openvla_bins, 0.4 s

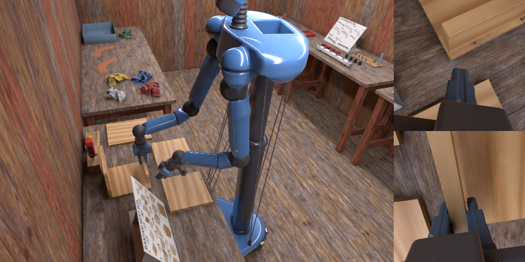R -321 180 1743, -2 80 60, -94 19 -28, 22. L -217 258 1652, -56 55 62, 30 -56 77, 0. Base. Camera 1300, 2 -80 -60

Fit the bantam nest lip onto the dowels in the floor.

127 139 136 128 128 128 0 128 128 128 128 128 127 0 128 128 128
